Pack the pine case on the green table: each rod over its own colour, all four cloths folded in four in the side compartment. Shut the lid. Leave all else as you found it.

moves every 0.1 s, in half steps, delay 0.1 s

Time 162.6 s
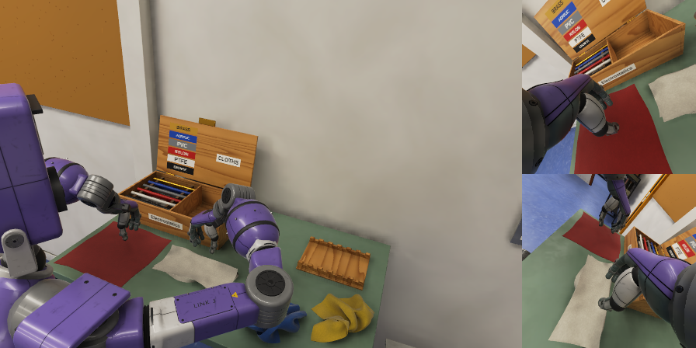C528 R468671461500600499416501554043t514518624i521576625m504576625r487576621e510637382 L408672478500600499478499403037t515479624i521427625m504427625r487426622e327621467

R486518508500488500500 L423482531500514500500
R486516508500488500500 L422480534500516500500
R485516510499488498500 L422480534498514501500
R486514508499490498500 L430482531500512500500
R489510506500492500500 L446486523500510500500
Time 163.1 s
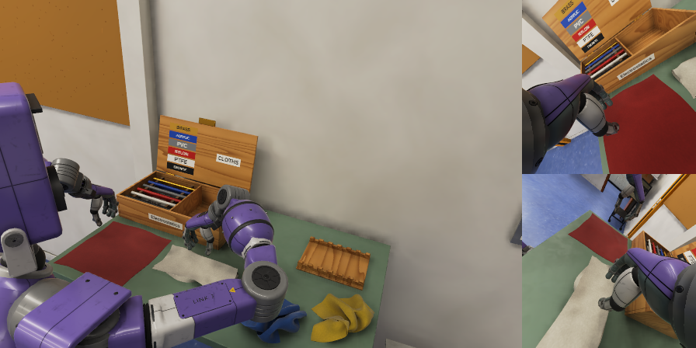C528 R464676463501600499410501544043t514518624i521576625m504576625r487576621e508639387 L387667486500600499464499407037t515479624i521427625m504427625r487426622e302626456

R495506504500494500500 L467492514501506502500
L487496506
R500502500
hold
hold
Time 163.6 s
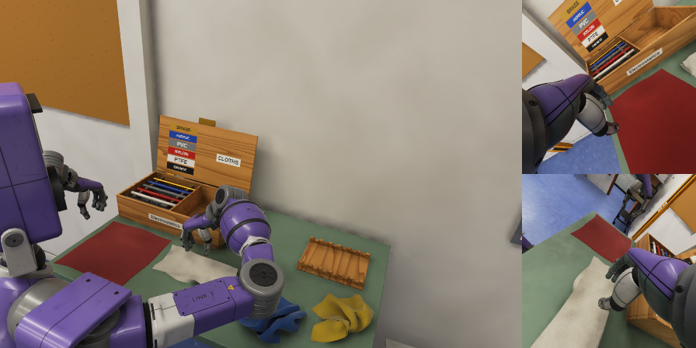C528 R463677464501600499409502540043t514518624i521576625m504576625r487576621e507640389 L379665490500600500460500408037t515479624i521427625m504427625r487426622e296628450

R500506500
R500512500
R500520500
R500524500
R500526500502500499500
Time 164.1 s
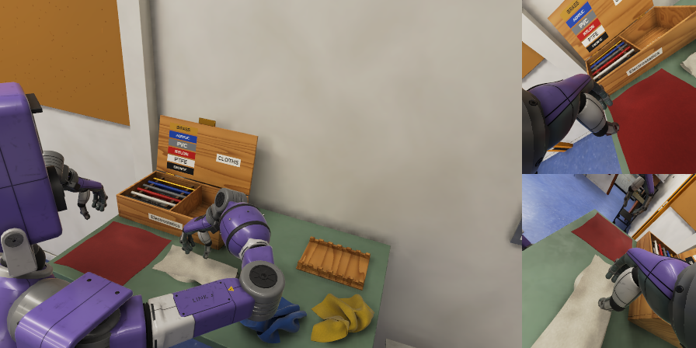C528 R463680464501600499409502541043t514518624i521576625m504576625r487576621e507641389 L379665490500600500460500408037t515479624i521427625m504427625r487426622e296628450

R500528500
R498528501
R498526501
R498526501
R500526500501500502500
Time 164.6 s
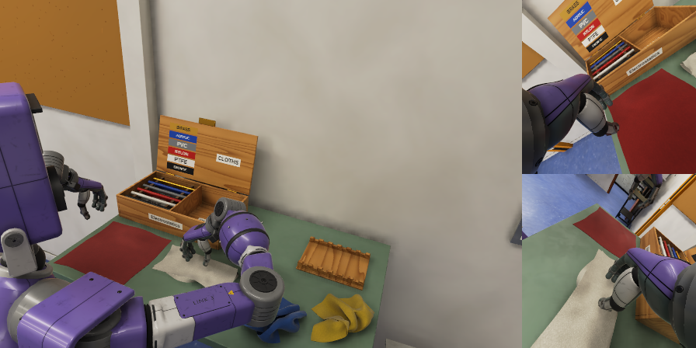C528 R463688464502600499409502541043t514518624i521576625m504576625r487576621e507644388 L379665490500600500460500408037t515479624i521427625m504427625r487426622e296628450

R500522500
R500516500
hold
R500502500
hold
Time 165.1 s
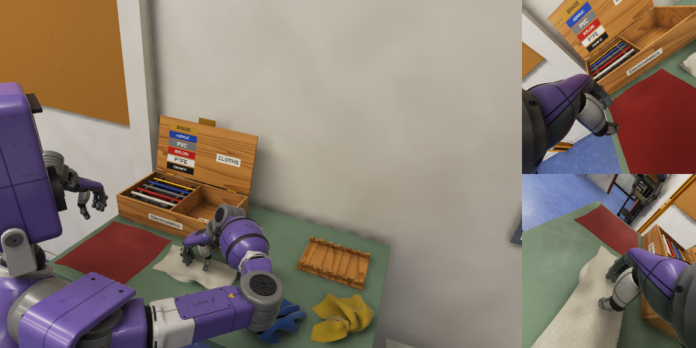C528 R463692464501600500409501541043t514518624i521576625m504576625r487576621e507647388 L379665490500600500460500408037t515479624i521427625m504427625r487426622e296628450

hold
R500502500
R500504500
R500508500
R500508500
R500508500
R500508500
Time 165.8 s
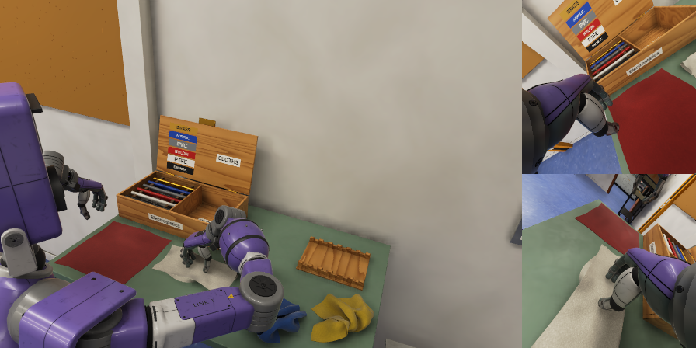C528 R463693464501600500409501541043t514518624i521576625m504576625r487576621e507647388 L379665490500600500460500408037t515479624i521427625m504427625r487426622e296628450

R500508500
R500508500
R502508499i501501500
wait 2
Ri500502500
Rm500501501
Rt501499501
hold
R502508499500500500500m500501501
Ri501501501
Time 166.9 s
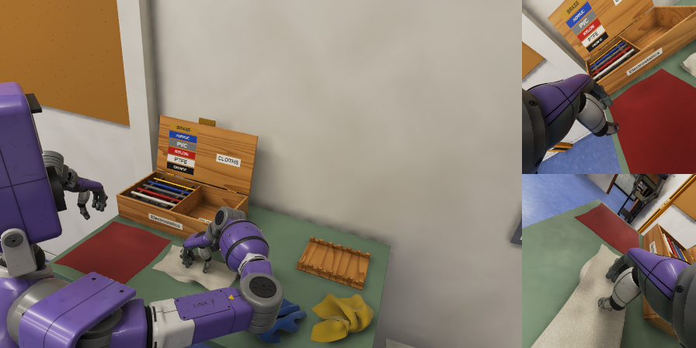C528 R463694464501600501409501541044t515518625i521577625m504576625r487576621e507648388 L379665490500600500460500408037t515479624i521427625m504427625r487426622e296628450

Rt500505500i500496500m500495500r500495500
hold
R500508500t500506500i500494500m500495500
Rt500506500i500495500m500495500r500495500
Rt500506499i500495500m500495500
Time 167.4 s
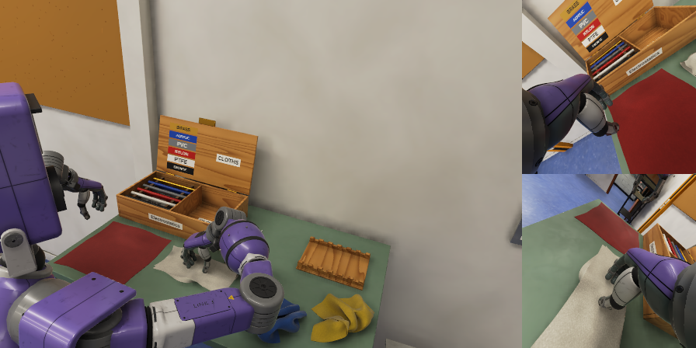C528 R463694464501600501409501541037t515520625i521573625m504571625r487571621e507648387 L379665490500600500460500408037t515479624i521427625m504427625r487426622e296628450

Rt500506500i500495500m500495500r500495500
Rt500506500i500495500m500495500r500495500
R502506499t501506500i500495500m500495500r500495500
Rt501507500i500494500m500495500r500495500
R500508500t501508499i500494500m500495500r500495500
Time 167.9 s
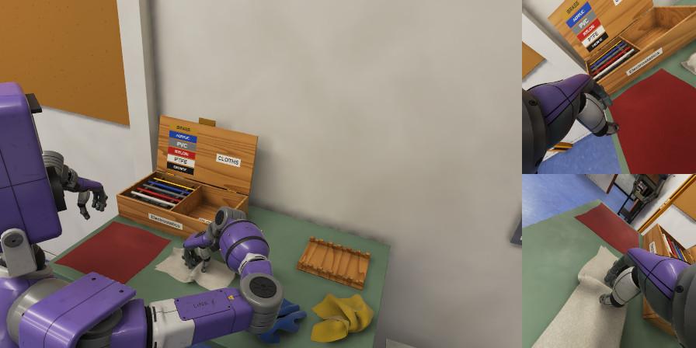C528 R463694464501600501409501541025t514525625i521566626m504563625r487564621e507648387 L379665490500600500460500408037t515479624i521427625m504427625r487426622e296628450

Ri500494500m500495500r500495500
Rt500507500i500493500m500495500r500495500
Rt500505500i500493500m500495500r500495500
Rt500505500i500493500m500495500r500495500
Rt500507499i500492499m500494499r500495500
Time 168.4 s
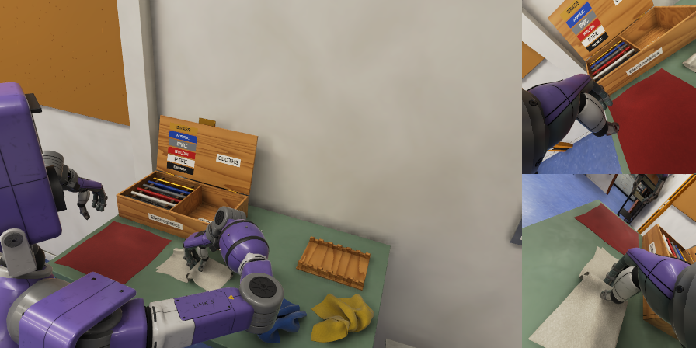C528 R462694465500600501409500541009t515533625i521558626m504556626r487556622e507648387 L379665490500600500460500408037t515479624i521427625m504427625r487426622e296628450

R502508499i500492499m500494500r500495500
Rt500507500m500494500r500495500
Rt500502500i500497499m500494500r500495500
Rt500506498i499494498m500498498
Rt501512496i499491497m500496498
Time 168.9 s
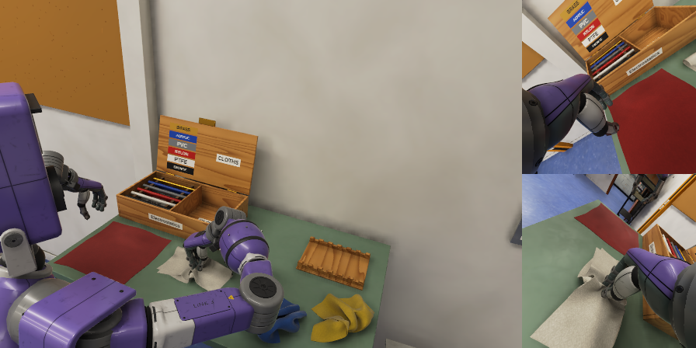C528 R462694465501600501409500541001t515536626i521553626m504550627r487548622e507648387 L379665490500600500460500408037t515479624i521427625m504427625r487426622e296628450

Rt501516495i499489496m500495497
Rm500495498
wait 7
R502500499
R502494499498500501500
R500490500
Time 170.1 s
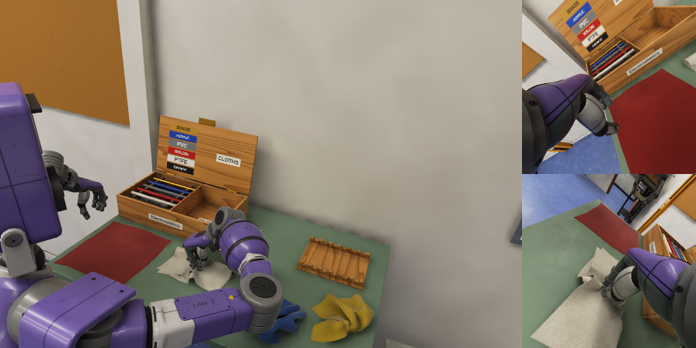C528 R463694464501600501409501541000t515537625i521552626m503550626r487547622e507648387 L379665490500600500460500408037t515479624i521427625m504427625r487426622e296628450

R500486500
R500484500
R500486500
R500486500498498501500
R500484500
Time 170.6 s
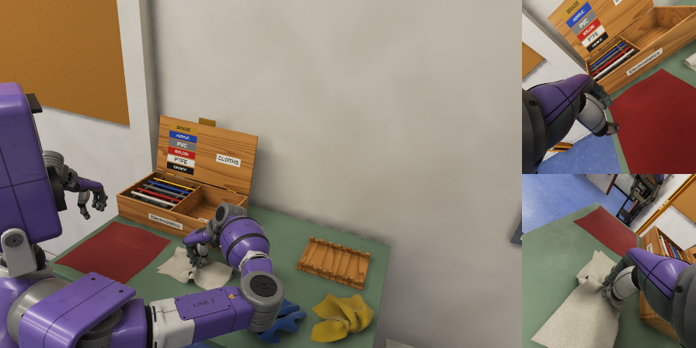C528 R463690464500600500409500541000t515537625i521551626m503551626r487547622e507647388 L379665490500600500460500408037t515479624i521427625m504427625r487426622e296628450

R500482500
R500480500
R500478500
R500476500
R500476500
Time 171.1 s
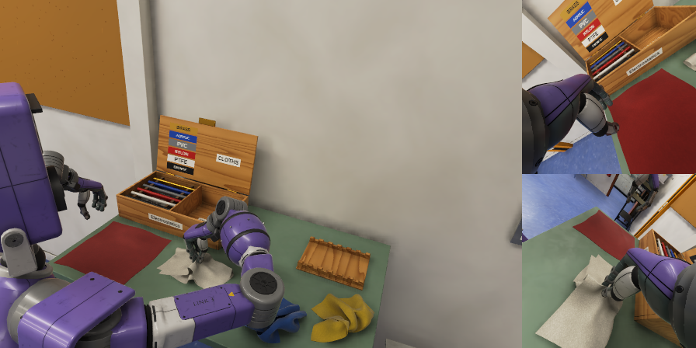C528 R463685464500600500408500540000t515537625i521551626m503551626r487547622e507645388 L379665490500600500460500408037t515479624i521427625m504427625r487426622e296628450

R500474500
R500476500
R500478500
R501486502
hold
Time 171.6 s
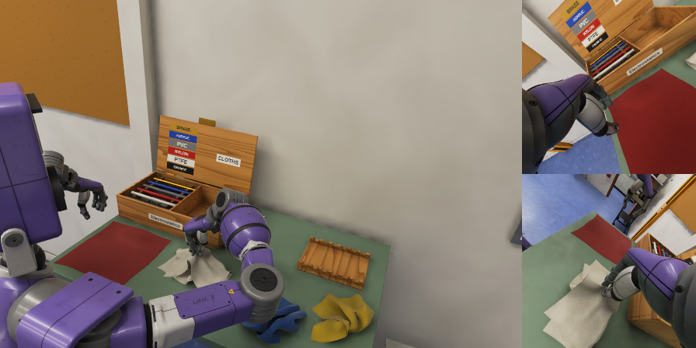C528 R463679464500600499408500540000t515537625i521551626m503551626r487547622e507642389 L379665490500600500460500408037t515479624i521427625m504427625r487426622e296628450

hold
hold
hold
hold
hold
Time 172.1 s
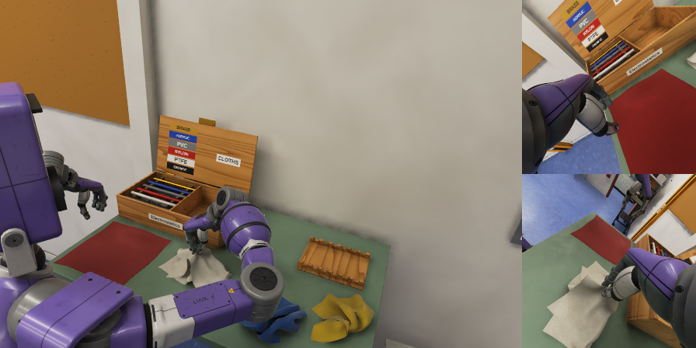C528 R463678464500600499408500540000t515537625i521551626m503551626r487547622e507642389 L379665490500600500460500408037t515479624i521427625m504427625r487426622e296628450

R500504500
R500510500
R500516500
R499520498e502502496
R499522498
R500522500
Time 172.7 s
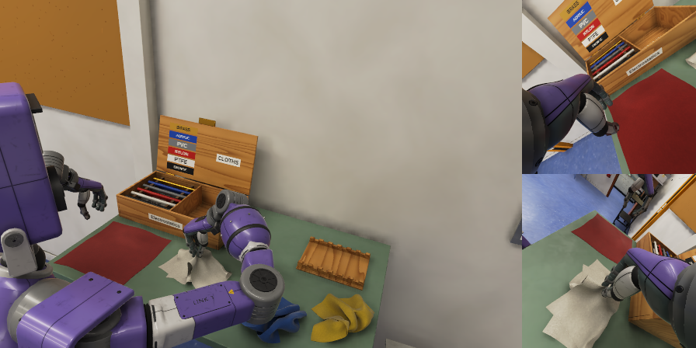C528 R463681464500600499408500540000t515538625i521551626m503551626r487547622e507643389 L379665490500600500460500408037t515479624i521427625m504427625r487426622e296628450

R500524500
R500522500
R500522500
R500522500
R500524500502502499500
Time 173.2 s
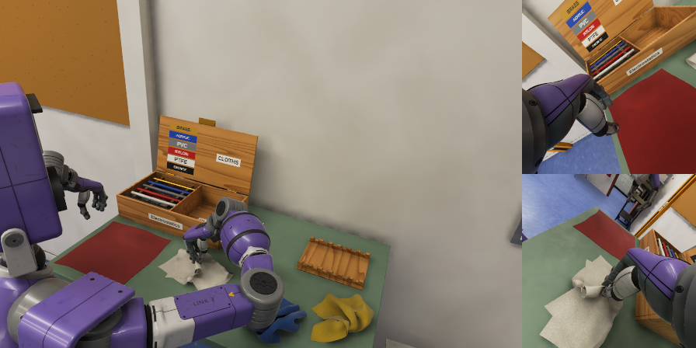C528 R463687464500600499408500540000t515538625i521551626m503551627r487547622e507646388 L379665490500600500460500408037t515479624i521427625m504427625r487426622e296628450

R500522500
R500518500500500500500
R500512500
hold
R500502500
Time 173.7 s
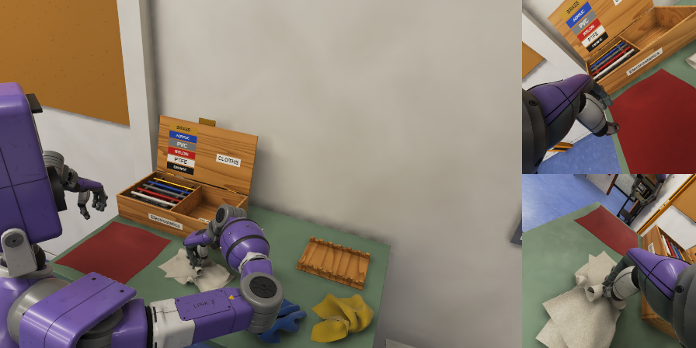C528 R463692464500600500409500540000t515538625i521551626m503551627r487547622e507648388 L379665490500600500460500408037t515479624i521427625m504427625r487426622e296628450

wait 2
Rt501510496i499495498m501498498r500503501
Rt501495499i500510501m500511500r499515502
Rt500477500i500526501m501524501r499530501
Rt500471500i500530500m501526500r500532500
Ri500520499m501517499r501522498
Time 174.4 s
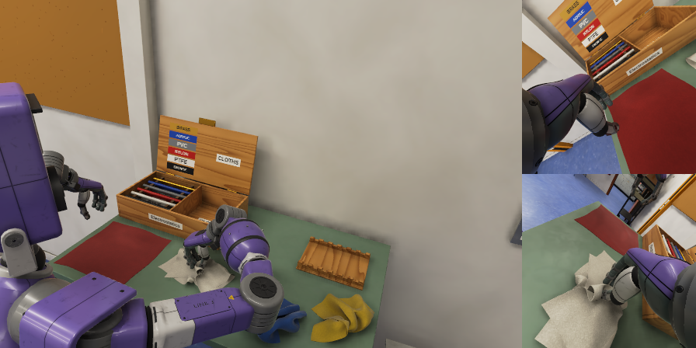C528 R463692464500600500409500540026t515526625i521566627m504567627r486568623e507648388 L379665490500600500460500408037t515479624i521427625m504427625r487426622e296628450

Ri500512499m500513498r501511498
Rm500507499r501504499
Rt500499500
hold
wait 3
R500494500
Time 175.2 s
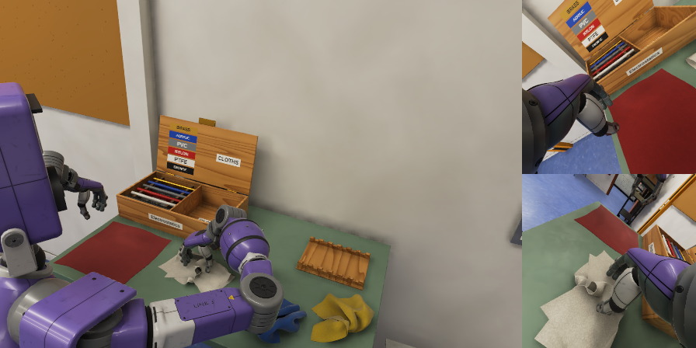C528 R463692464500600500409500540060t515509624i521584626m504584625r488585622e507648388 L379665490500600500460500408037t515479624i521427625m504427625r487426622e296628450

R501488502
R501482504
R502480506
R503480510
R507484515
